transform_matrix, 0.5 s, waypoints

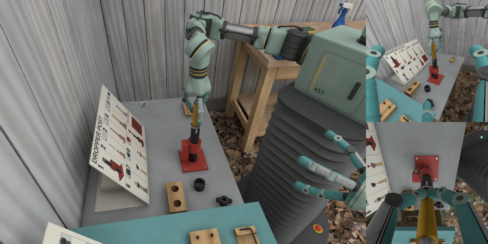R 443 -289 257, 0 1 -100, -57 82 1, 39, tips 0 -9 146, 9 5 145, -55 32 147. L 437 131 385, 13 -99 -7, -91 -15 39, 142, tips 0 82 147, 71 -41 147, -71 -41 147. Base. Camera 885 239 799, -45 -61 -66, -82 57 3
right matrix: -0.822 -0.570 0.000 0.443 -0.570 0.822 0.006 -0.289 -0.003 0.005 -1.000 0.257; gripper: 0.039; thumb: 0.000 -0.009 0.146; index: 0.009 0.005 0.145; middle: -0.055 0.032 0.147
left matrix: 0.400 -0.907 0.129 0.437 -0.013 -0.147 -0.989 0.131 0.917 0.394 -0.071 0.385; gripper: 0.142; thumb: 0.000 0.082 0.147; index: 0.071 -0.041 0.147; middle: -0.071 -0.041 0.147
base: 0.000 0.000 0.000

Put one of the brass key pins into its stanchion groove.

right matrix: -0.827 -0.563 -0.001 0.451 -0.563 0.827 -0.003 -0.282 0.003 -0.001 -1.000 0.246; gripper: 0.036; thumb: 0.000 -0.007 0.145; index: 0.007 0.003 0.144; middle: -0.054 0.032 0.147
left matrix: 0.400 -0.907 0.129 0.437 -0.013 -0.146 -0.989 0.131 0.916 0.394 -0.070 0.385
